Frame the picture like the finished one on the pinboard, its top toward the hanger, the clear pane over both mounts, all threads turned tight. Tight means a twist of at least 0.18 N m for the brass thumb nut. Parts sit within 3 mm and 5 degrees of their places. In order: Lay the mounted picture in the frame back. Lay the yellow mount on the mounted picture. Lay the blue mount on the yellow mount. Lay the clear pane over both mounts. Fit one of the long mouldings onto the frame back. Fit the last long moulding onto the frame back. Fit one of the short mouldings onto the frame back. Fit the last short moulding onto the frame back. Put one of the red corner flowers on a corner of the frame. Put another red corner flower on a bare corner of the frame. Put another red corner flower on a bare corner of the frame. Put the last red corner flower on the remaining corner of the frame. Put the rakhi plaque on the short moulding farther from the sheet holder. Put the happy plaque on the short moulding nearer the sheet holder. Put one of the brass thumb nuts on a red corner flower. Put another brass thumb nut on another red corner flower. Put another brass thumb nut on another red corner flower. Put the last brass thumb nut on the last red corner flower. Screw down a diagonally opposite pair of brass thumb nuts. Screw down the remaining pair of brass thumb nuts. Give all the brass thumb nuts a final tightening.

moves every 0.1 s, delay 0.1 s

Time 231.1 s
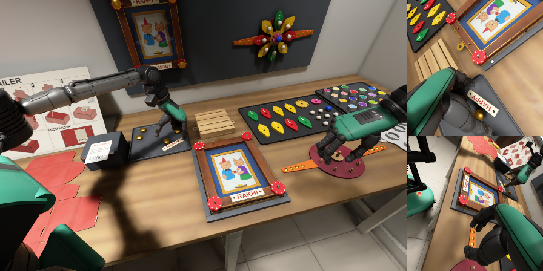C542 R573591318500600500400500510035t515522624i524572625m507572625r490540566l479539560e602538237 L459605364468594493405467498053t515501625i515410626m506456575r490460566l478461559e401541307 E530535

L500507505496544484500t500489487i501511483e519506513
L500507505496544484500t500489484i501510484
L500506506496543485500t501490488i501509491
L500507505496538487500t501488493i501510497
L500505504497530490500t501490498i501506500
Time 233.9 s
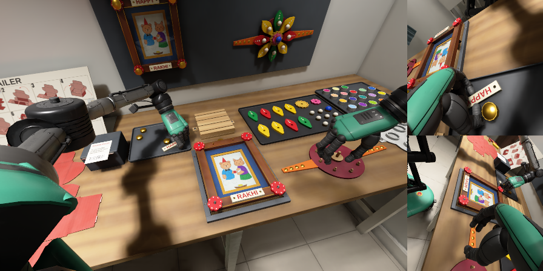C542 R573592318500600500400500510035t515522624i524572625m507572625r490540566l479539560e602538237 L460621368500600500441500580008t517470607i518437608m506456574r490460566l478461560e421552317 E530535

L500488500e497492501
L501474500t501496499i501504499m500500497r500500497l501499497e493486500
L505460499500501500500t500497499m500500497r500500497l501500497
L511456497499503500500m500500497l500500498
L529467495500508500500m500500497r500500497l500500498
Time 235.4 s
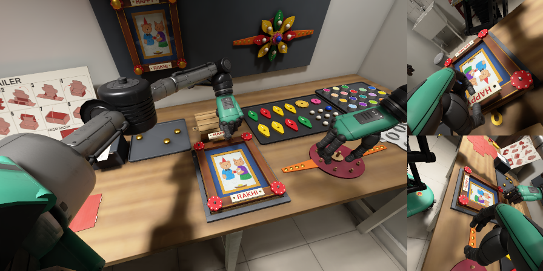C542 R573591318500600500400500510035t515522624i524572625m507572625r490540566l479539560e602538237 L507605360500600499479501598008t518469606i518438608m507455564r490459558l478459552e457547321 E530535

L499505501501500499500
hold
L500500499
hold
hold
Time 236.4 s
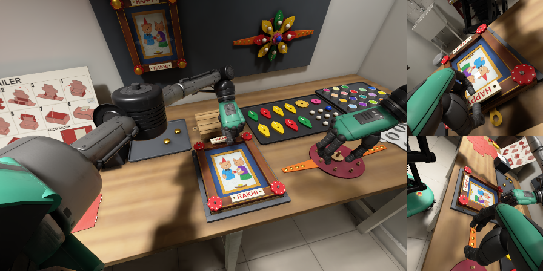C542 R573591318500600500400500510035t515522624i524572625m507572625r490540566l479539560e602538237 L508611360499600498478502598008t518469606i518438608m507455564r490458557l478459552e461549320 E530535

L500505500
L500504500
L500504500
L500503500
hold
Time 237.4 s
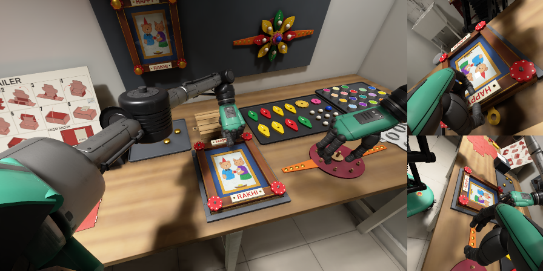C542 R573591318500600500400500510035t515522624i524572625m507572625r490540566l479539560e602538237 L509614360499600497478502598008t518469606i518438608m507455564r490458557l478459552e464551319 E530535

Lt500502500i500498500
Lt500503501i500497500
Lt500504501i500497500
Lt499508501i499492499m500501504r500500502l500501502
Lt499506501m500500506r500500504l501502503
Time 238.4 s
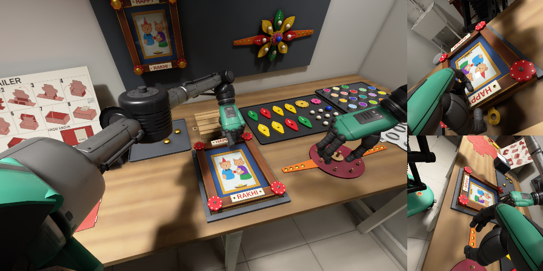C542 R573591318500600500400500510035t515522624i524572625m507572625r490540566l479539560e602538237 L509614360499600497478502598022t517478607i517428608m507456572r490461563l479462557e464551319 E530535

L500483499
L500474500r500499501
L499471500r500499501l500499501
L500477500m500500501
L500488500
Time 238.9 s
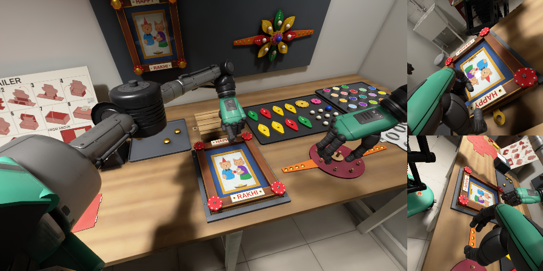C542 R573591318500600500400500510035t515522624i524572625m507572625r490540566l479539560e602538237 L509604360499600498478502598022t517479607i517428608m507457574r490460566l478461559e459546321 E530535

hold
hold
hold
Lt500501504i500497506m499500504
Lt501510513i501486514m499498520
Lt502522517i503475516m498477542
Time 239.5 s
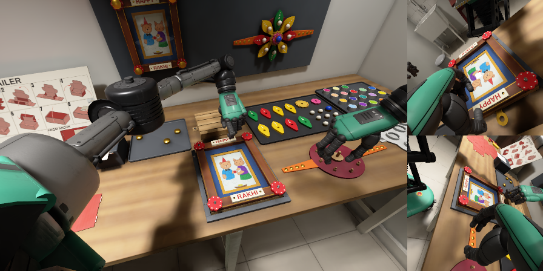C542 R573591318500600500400500510035t515522624i524572625m507572625r490540566l479539560e602538237 L509602360499600498478502598022t517479607i516427610m506457575r490460566l478461559e460546321 E530535

Lt498529512i506475510m500445544
Lt498522504i506482502m501447528
Lt497511499i504493499m502461508
Lt499505499i502497499m501483500
hold
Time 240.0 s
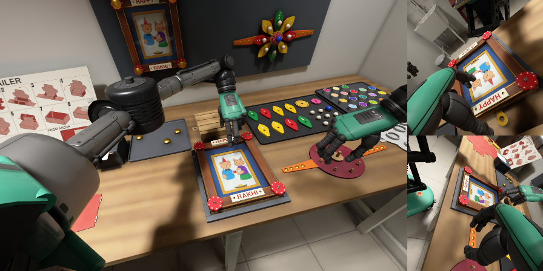C542 R573591318500600500400500510035t515522624i524572625m507572625r490540566l479539560e602538237 L509602360499600497478502598096t516510624i523395625m506402626r490460566l478461559e460546321 E530535

hold
L499498499i500502501
L497488500t500495501i500509501m500506500e495491502
L492478501500498500500t500489501i500515501m500512500
L474480505500493500500t499485501i500512500m500512500
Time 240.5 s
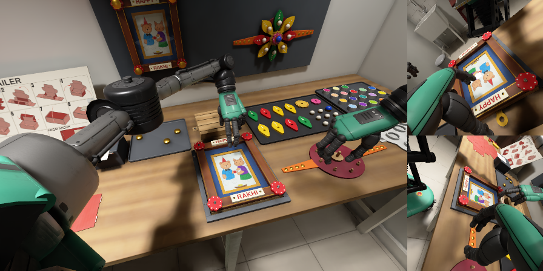C542 R573591318500600500400500510035t515522624i524572625m507572625r490540566l479539560e602538237 L508601360499600497478502598096t516511623i524398625m506396625r490460566l478461559e458545321 E530535

L454490507500488500500t499487500i500510500m500512500
L440497510500485500500t500488500i500512500m500512500
L438499511500484500500t500487500i500512500m500512500e442498495
L438500511500484500500t500487500i500511500m500512500e448496492
L439499510501484500500t500489500i500511500m500512500
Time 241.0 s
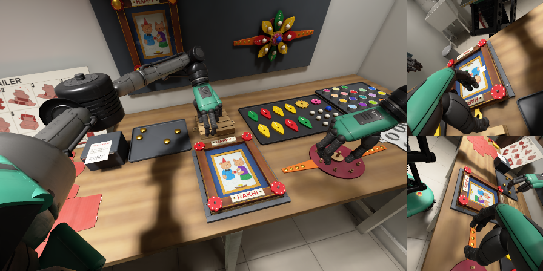C542 R573592318500600500400500510035t515522624i524572625m507572625r490540566l479539560e602538237 L487596364500600498460502592058t515490624i523419626m506416626r490460566l478461559e435543321 E530535

L439499509501485500500t500491500i500505500m500511500
L439501510500485500500t500498500i500505500m500505500
L446508509500487500500t500497500m500503500
L458515507500489500500t500499500
L476523504t500494499i500504499m500504499r500500498l501500498
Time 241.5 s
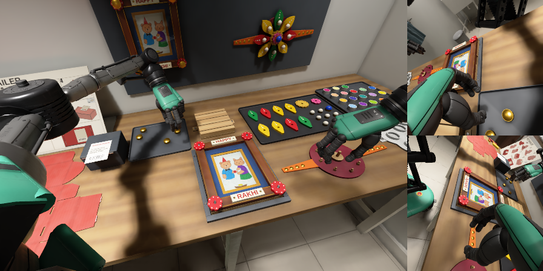C542 R573591318500600500400500510035t515522624i524572625m507572625r490540566l479539560e602538237 L457596369501600499437501578035t515479624i524429626m506429626r490460566l478461559e415542315 E530535

L491525502t500499500i500501500m500501500r499500500l501500500
L499517500t500499500i500499500r500500501
Ll500500501
Li500499500m500499500
L500500500
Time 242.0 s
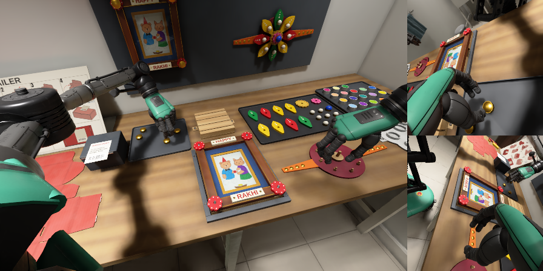C542 R573591318500600500400500510035t515522624i524572625m507572625r490540566l479539560e602538237 L451605370500600499434501575031t515476624i524430625m506431625r490460566l479461559e413545314 E530535

hold
hold
L500508501500499500500
L499517502e505503501
L499523502e507505501
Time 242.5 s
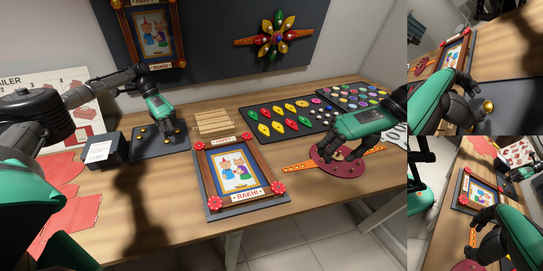C542 R573591318500600500400500510035t515522624i524572625m507572625r490540566l479539560e602538237 L451606370500600499433501575031t515476624i524430625m506430625r490460566l479461559e414546314 E530535

L499522501501500500500e506506502
L500519500e505506502
L500513500
L500507500
hold
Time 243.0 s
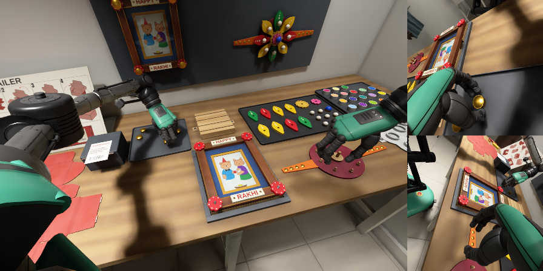C542 R573592318500600500400500510035t515522624i524572625m507572625r490540566l479539560e602538237 L451616371501600499433501574031t515476624i524430625m506430625r490460566l479461559e417548316 E530535

hold
hold
Lt500495500i500505500m500505500
hold
Li500506500m500505500
Lt500494500i500506500m500505500
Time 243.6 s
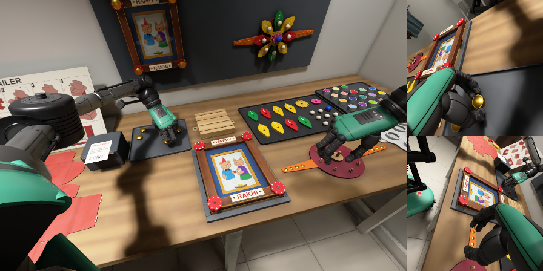C542 R573591318500600500400500510035t515522624i524572625m507572625r490540566l479539560e602538237 L451617371501600500433500574027t515475625i524432626m506434625r490460566l479461559e417548316 E530535

Li500505500m500505500
Lt500494500i500506500m500506500
Lt500495499i500502499m500501499
Lt501491497i499503498m500503498r500500498l500500499
Lt501488496i499503498r500500497l501500497
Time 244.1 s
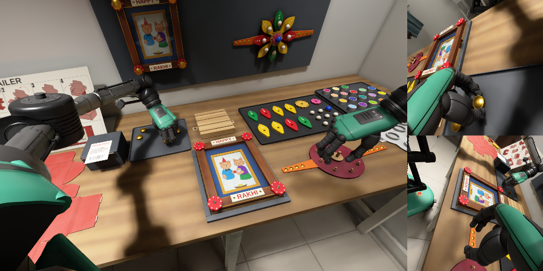C542 R573591318500600500400500510035t515522624i524572625m507572625r490540566l479539560e602538237 L451616371500600500433500574021t515474625i524438626m506438626r490460566l479461559e417548316 E530535

hold
L500493499i499504499m500504498r500500497l501500497
L500479499t501489498r500500497
L502463497500499500500i499505499m500505498l500500498
L506453491500498500500r500500497l500500498
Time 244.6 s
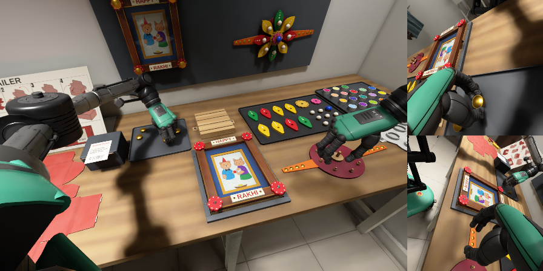C542 R573591318500600500400500510035t515522624i524572625m507572625r490540566l479539560e602538237 L451614371500600500433500574020t515472624i524438625m506438625r490460562l479461556e416547315 E530535

L514458478499495500500
L524475462499492500500r500500497l500499498
L533492449499489500500
L536499443500488499500
L537500443500487499500r499499499l500499499
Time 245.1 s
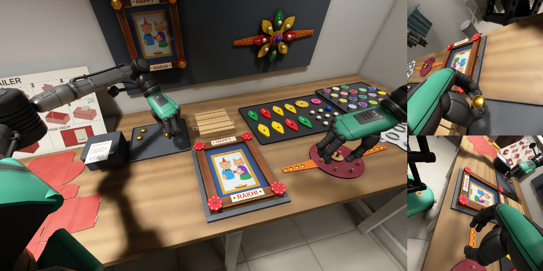C542 R573591318500600500400500510035t515522624i524572625m507572625r490540566l479539560e602538237 L459598358499600500426499567020t515472625i523438626m506438625r491460558l479460553e402542307 E530535

L536501443499488499500
L537500443499488499500
L537501443499488499500r500499499l500499499
L537500444500487499500
L536501444500487499500
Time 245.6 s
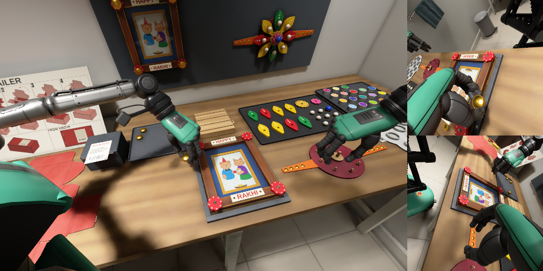C542 R573591318500600500400500510035t515522624i524572625m507572625r490540566l479539560e602538237 L479599327499600500413499549020t515472625i524438626m506438625r490459557l478458551e390540297 E530535

L536500445500488499500r500498499
L534501447499489499500
L527506459499491499500
L516514476e506502507
L506516491
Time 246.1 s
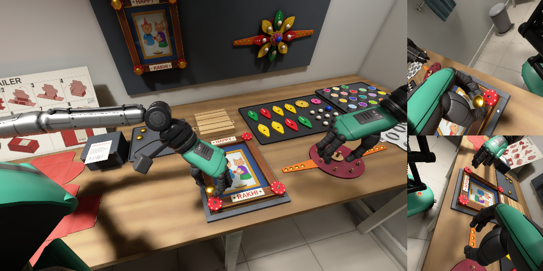C542 R573591318500600500400500510035t515522624i524572625m507572625r490540566l479539560e602538237 L494600304500600501405499532020t515472625i524438626m506438625r490457556l478458551e391541298 E530535

L501509498500499500500
Lt500491498
Lt500492498i500504499m500504499r500501501l500501501
Lr500501502
L500500500
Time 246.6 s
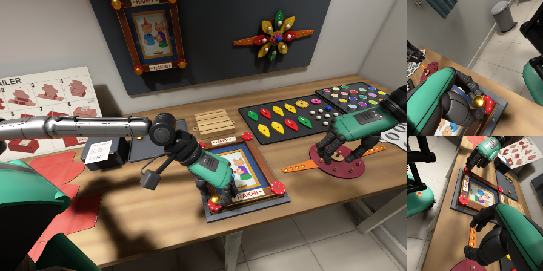C542 R573592318500600500400500510035t515522624i524572625m507572625r490540566l479539560e602538237 L496604302500600500405500530020t515472625i524438626m506437625r490457556l478458551e392541299 E530535

L499502500500500499500l501500501
L499505500
L499505500
L500504500
L500503500
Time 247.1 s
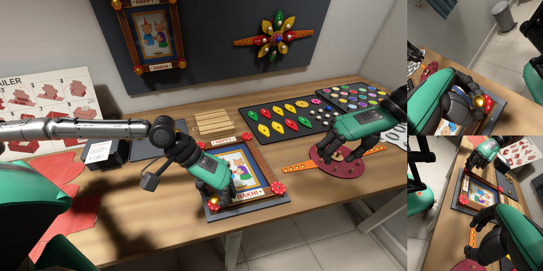C542 R573592318500600500400500510035t515522624i524572625m507572625r490540566l479539560e602538237 L495606302501600500405501530020t515472625i524438626m506437626r490458558l479459553e392541298 E530535

L500503500
hold
L500501500500501500500t501491498
L500501501500508500500i499505499m500505498
L500500500500518500500t502490498r500500499l500500499
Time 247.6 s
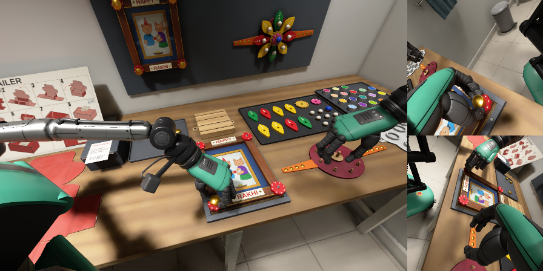C542 R573592319500600500400500510035t515522624i524572625m507572625r490540566l479539560e602538237 L495606302501600500405501531020t515472624i524438626m506438625r490458558l479459553e392541299 E530535

L500500500500531501500
L500501500500541501500r500499498
L501501500500550501500t500490498i499506498l500499499
L501501499500554500500e540508529
L500500499500555500500
